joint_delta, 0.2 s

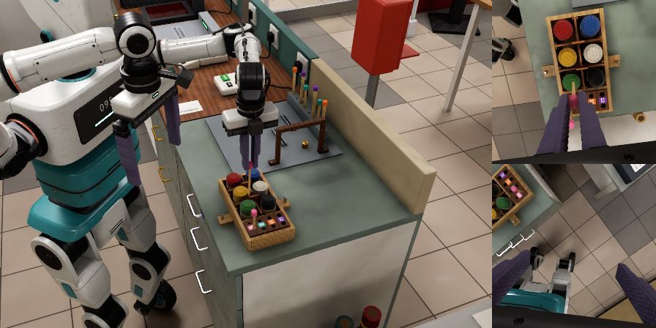R joints 152 25 -123 82 -37 100 -135, 410 -158 422, 0 0 -100, 0 -100 0, 128. L joints 101 29 -85 90 100 -101 19, 478 126 219, -1 1 -100, 69 73 0, 14. Torso joints 400. Base. Camera 905 -733 1024, -35 68 -64, 89 45 -1

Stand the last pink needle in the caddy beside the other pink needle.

R500500500500501500500500 L488433498438483513502486 B500500500
